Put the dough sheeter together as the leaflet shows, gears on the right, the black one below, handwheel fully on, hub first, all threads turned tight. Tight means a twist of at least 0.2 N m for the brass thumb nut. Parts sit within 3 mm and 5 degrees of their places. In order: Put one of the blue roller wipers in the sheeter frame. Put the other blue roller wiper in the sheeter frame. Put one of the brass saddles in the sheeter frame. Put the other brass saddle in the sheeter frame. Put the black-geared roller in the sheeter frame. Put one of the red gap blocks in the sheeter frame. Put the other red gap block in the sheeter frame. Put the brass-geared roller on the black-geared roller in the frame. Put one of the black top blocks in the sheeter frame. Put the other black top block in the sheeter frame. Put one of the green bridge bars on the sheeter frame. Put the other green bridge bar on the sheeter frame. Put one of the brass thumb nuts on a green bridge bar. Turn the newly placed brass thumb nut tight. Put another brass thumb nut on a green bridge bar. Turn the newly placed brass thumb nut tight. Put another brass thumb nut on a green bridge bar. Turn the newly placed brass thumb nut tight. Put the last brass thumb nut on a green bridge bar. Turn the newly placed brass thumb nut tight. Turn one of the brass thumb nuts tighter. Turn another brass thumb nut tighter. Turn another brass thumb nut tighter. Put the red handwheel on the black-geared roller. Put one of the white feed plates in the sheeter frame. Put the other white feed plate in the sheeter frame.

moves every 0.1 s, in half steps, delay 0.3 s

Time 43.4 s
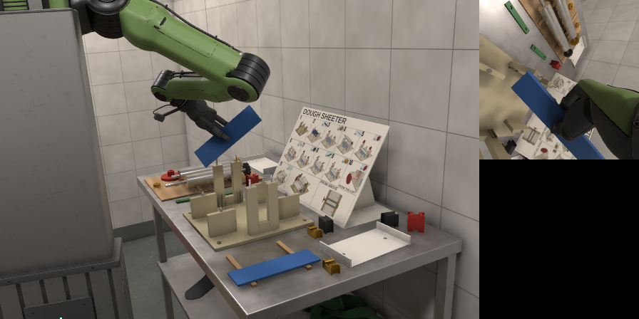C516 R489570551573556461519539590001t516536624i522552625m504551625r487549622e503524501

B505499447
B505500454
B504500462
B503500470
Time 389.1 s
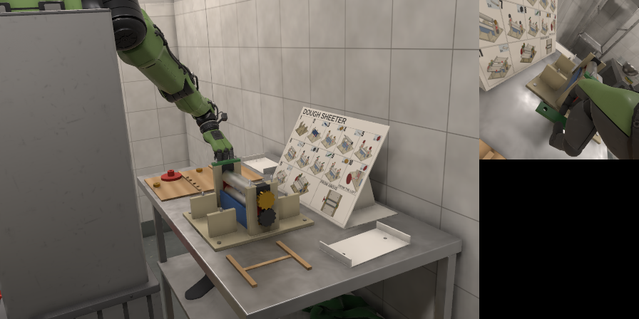C516 R482606597500600499551499414006t518532606i518561608m507545563r490543556e455525554

R499480494e498474500
Rt499502499i502493497e500494498
hold
hold
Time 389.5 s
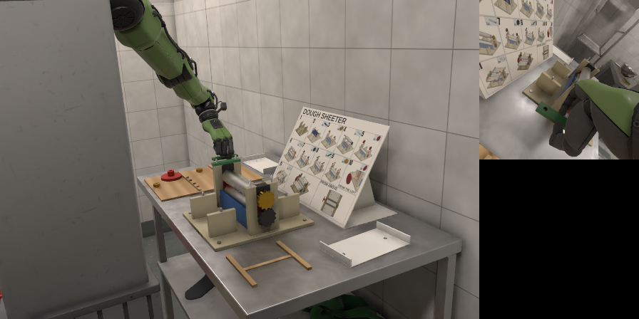C516 R482599597500600500551500414006t518532606i518561608m507545563r490543556e455518554

hold
hold
B503500499
B513500496
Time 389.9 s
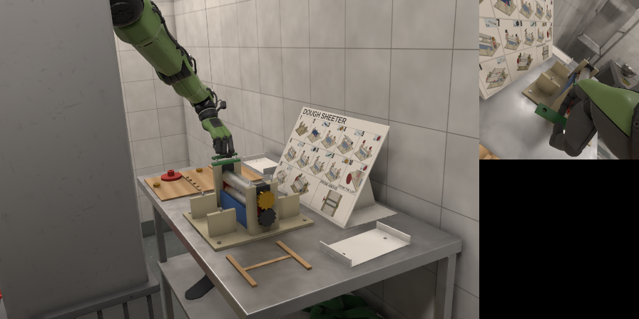C516 R482598597500600500551500414006t518532606i519560608m507545563r490543556e455517554

B527500492
B541500488
B551499485
B557499483
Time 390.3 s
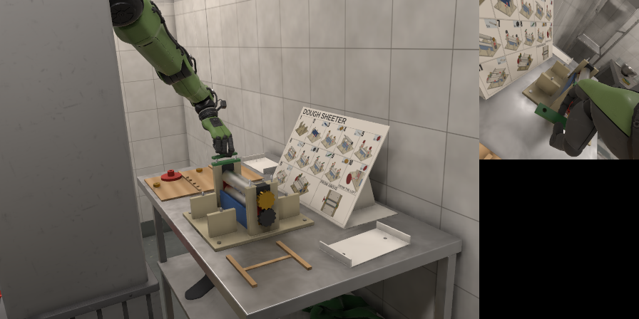C516 R482598599500600500550500414006t518532606i519560608m507545563r490543556e453517559

B557499484
B554499486
B546499487
B534500491
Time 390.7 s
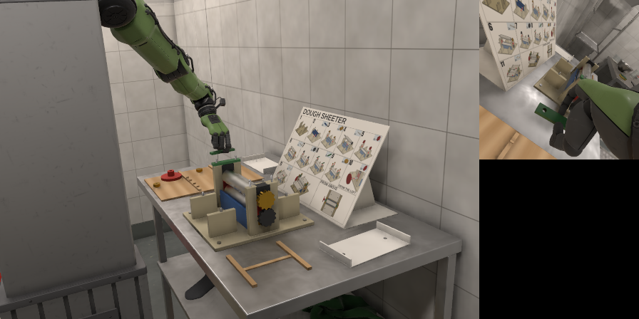C516 R478598617500600500546500411006t518532606i519560608m507545563r490543556e449517578

B520500495
B507500497
R503494487502500500500 B500500492
B498500484
